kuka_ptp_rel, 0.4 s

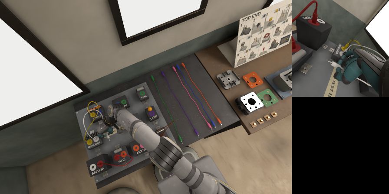R joints -25 58 -5 65 -128 -57 100, 503 316 47, -25 5 -97, 20 98 0, 2, tips 14 28 91, 19 47 92, 6 38 53. Torso joints 584. Base. Camera 282 130 901, 35 -11 -93, -45 -89 -6

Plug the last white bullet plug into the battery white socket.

PTP_REL {A1 -1.42, A2 -6.42, A3 -0.41, A4 6.11, A5 0.08, A6 3.44, A7 -1.49}
GRIP(0.0)
SET_thumb({thumb_x 1.5, thumb_y 0.7, thumb_z -0.1})
SET_index({index_x 0.3, index_y -1.0, index_z -0.7})
